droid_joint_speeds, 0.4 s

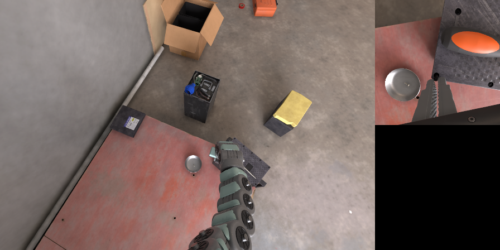R joints -2 1 21 12 48 -22 18, 381 -270 204, 0 0 -100, -72 -69 0, 6. Torso joints 94. Base. Head -26 69. Camera 270 -24 1288, 33 -16 -93, -43 -90 0

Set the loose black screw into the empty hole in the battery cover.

[-0.01, 0.02, -0.01, -0.03, -0.01, 0.01, -0.06, 0.94, 0.000, 0.000, 0.000, 0.000, 0.00, 0.00]
